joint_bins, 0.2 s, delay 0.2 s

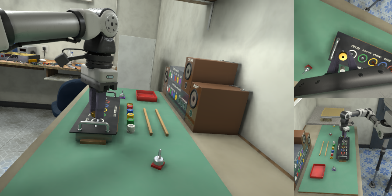R joints 85 95 -73 124 -76 101 -164, 593 -148 88, -1 -1 -100, -43 90 0, 24. Torso joints 571. Base. Camera 579 -616 272, 29 92 -27, 95 -27 12

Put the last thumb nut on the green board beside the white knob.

117 130 122 109 123 126 132 0 128 128 128 128
